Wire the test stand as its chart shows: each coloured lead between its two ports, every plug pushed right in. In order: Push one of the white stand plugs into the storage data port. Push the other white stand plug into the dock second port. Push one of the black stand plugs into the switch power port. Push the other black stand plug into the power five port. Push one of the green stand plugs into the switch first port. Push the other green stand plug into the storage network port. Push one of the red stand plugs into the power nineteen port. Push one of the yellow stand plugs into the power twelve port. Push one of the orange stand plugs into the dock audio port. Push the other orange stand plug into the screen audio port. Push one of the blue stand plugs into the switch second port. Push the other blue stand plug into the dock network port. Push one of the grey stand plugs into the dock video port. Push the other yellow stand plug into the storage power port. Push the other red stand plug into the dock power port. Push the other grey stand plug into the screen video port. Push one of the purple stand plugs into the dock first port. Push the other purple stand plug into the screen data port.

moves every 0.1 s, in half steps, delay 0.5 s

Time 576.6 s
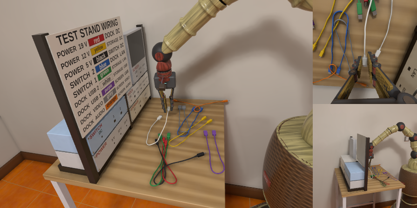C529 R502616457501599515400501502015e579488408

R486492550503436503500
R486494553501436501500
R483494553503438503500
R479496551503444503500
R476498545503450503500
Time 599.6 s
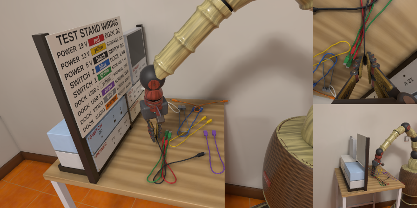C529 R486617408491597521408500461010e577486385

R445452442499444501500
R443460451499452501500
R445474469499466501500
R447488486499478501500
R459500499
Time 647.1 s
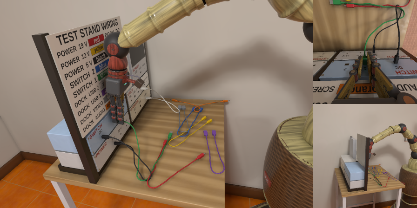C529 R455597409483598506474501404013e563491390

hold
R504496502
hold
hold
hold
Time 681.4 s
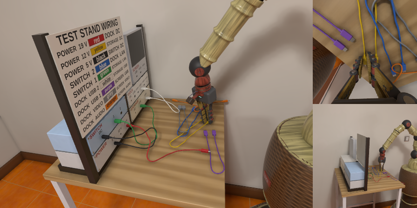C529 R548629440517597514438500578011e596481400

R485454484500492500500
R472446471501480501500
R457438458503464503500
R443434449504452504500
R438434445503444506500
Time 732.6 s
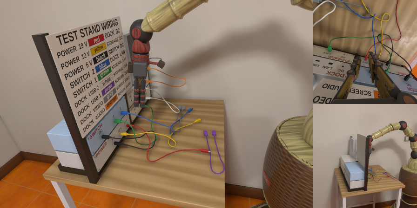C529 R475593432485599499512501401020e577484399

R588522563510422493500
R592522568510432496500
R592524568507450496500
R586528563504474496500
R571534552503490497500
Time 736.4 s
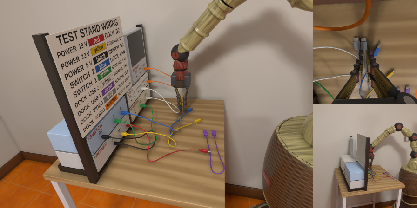C529 R521625468500600500596500472008e585489419

R501504499
R501502499
R503502497
R503502497
R501504499
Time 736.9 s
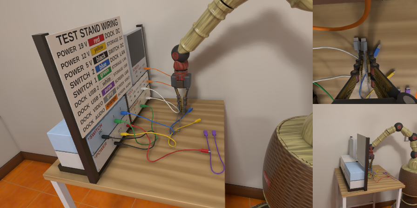C529 R521627468500600500596500472008e585489419

R501504499
R501502499
R502502496
R502502496500500500492
hold
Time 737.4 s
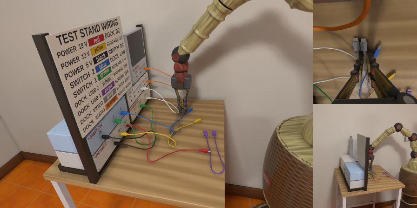C529 R521628468499600500596501472008e584490419

hold
hold
hold
R501496499
hold
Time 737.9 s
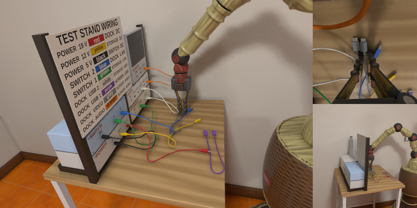C529 R521630468500600500596500472008e584491420

hold
hold
hold
hold
hold
R503486497500502500500
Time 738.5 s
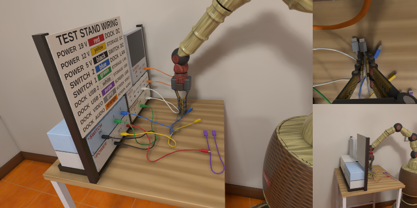C529 R521630468500600500596500472003e584491420

R506474497500506500500
R512462495500510500500
R519460491500514500500
R532462488500520500500
R545472481500524500500
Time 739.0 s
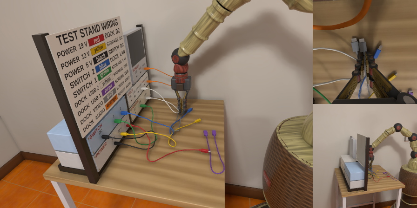C529 R521630468500600500596500472003e584490420

R552484477500528500500
R554498476499528499500
R547512477499524499500
R538522479500520497500
R528526483501518499500
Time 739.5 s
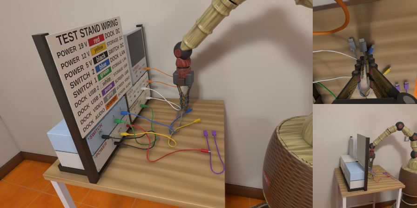C529 R526621466499600500592501460003e591484415

R518524487500514500500
R510522491500510500500
R504518496500506500511
R501510499
hold
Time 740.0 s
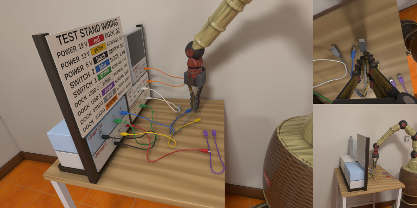C529 R538624461500600500581500441003e596482412

R503496497
hold
hold
hold
hold
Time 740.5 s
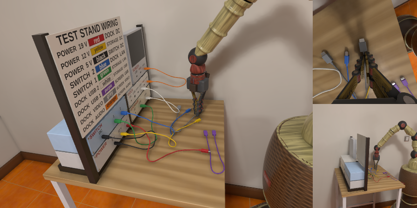C529 R539629460500600500577500436006e595484414

R500482497503502503500
R497466497507504507497
R483456496511508512500
R469460495513510515497
R455470497515512516500
R449482497516512518500
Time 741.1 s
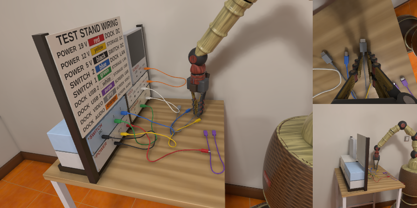C529 R539628460499600501577501436014e595483413

R451494499515510516500
R457500500512508513500
R473510503509506510500
R486516502508504506500
R496512501
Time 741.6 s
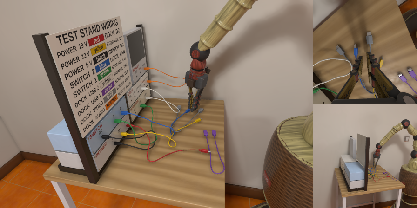C529 R530621459487598513569519430011e600479406

hold
R501496499500500503500
hold
hold
R503498500
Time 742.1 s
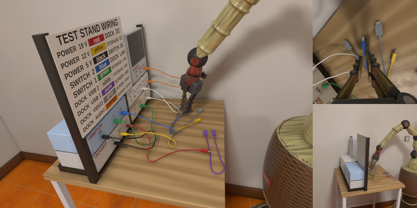C529 R523624460481596522564529429011e597481405

R501502501500496500500
R501506501501494499500
R501508501501492499500
R501508501500492500500
R501506501500492500500
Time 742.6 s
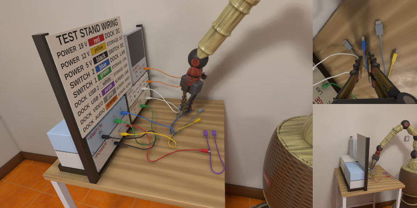C529 R523624460480596522564529429011e597481405

R501504501500494500500
R500504500
R500506500
R500506500
R500504500
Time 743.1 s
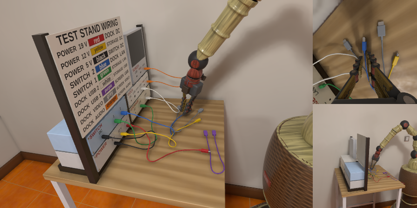C529 R523626461479596520569529433011e596482407

R500502500
R500502500
R500504500
R500504500500500500489
R501496499
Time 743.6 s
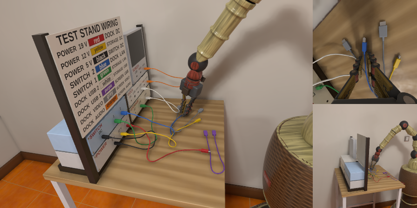C529 R523628461479596520570529434011e594483408

hold
hold
hold
hold
hold
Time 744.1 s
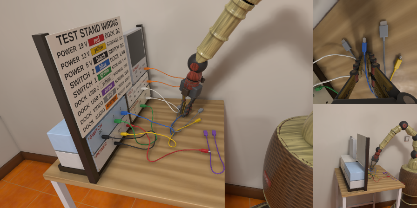C529 R523629461479596520570529434011e593484408

hold
R504492499492498491500
R504488499484496482500
R503486497476494476500
R506488497473496473500
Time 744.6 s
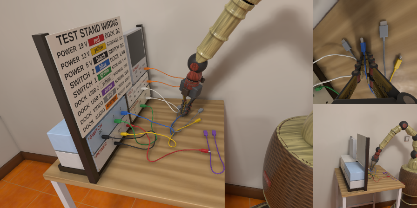C529 R523629461479596520570529434003e594484408

R506490497473496470500
R506494497475494472500
R507496496475494472500
R507496496476496470500
R507498496475496469500
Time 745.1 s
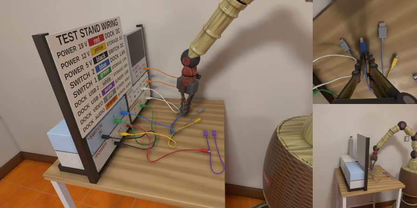C529 R523627461494600505574508434003e589486413

R507500496475494469500
R507502496476494470500
R507502496478496472500
R509502495480496475500
R509502495483496478500
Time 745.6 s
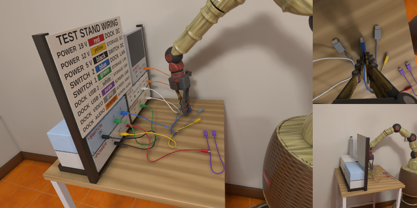C529 R524627461520597484575474439003e577495423

R509504495486498481500
R506504495490498485510
R504502496495498491509
hold
R503496497500500500500
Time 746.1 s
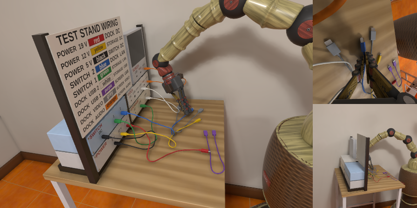C529 R526628461543584467567446449003e566509432

hold
hold
hold
hold
hold
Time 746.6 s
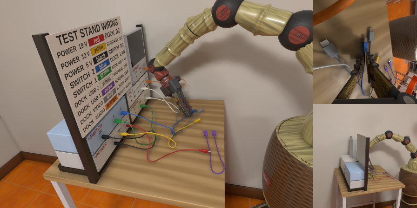C529 R526628460549579464564439453013e562514434

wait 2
R499490501500510503508
R497484505500522506500
R500480508502538509500
R504482507502552511500
R505480506505566514500
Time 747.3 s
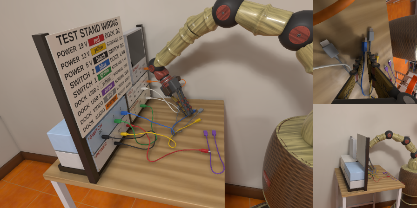C529 R526629460549579464564439453012e562514434

R505480506506574516500
R507478502509580516500
R508478500510582515500
R507478499515580514500
R507480496515580511500
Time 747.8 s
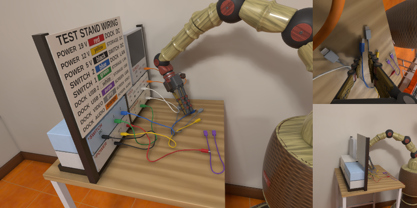C529 R526626462531583452550444434020e572507438

R506482495516580509500
R507482493517580507500
R506482492518580502500
R505482490518580500500
R503482492518578500500
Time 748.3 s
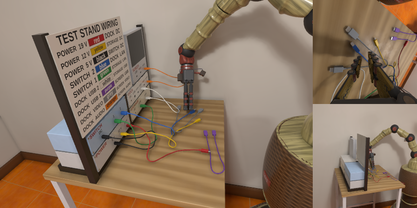C529 R527621463485589456499456410020e592490430

R503484492516574497500
R502488493513558496500
R500492494509540495500
R503494497506528495500
R503494497504526496500
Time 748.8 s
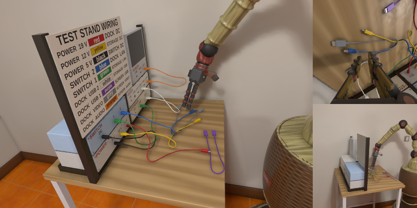C529 R528618461462592492439468427020e605478411

R503494497506526497500
R503494495506528497500
R502494496504530496500
R503494497504530496500
R503494500506530495500
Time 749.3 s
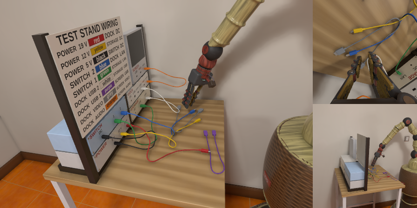C529 R529616460466593515414476455020e605473405

R506492500506532495500
R504492499506534495500
R504494499506546492500
R504498502508564488500
R505500503507576483500
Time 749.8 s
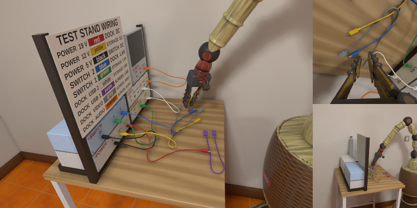C529 R529615460475593528404481479020e602472401

R507502505505578482500
R508502506504572483500
R508506506501564486500
R511514506501550489500
R514526506499532493500
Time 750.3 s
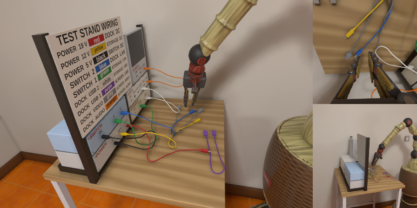C529 R529615460498592540403489520020e594477400

R511530503499516496500
R506530500
R501518499
R503508497
hold
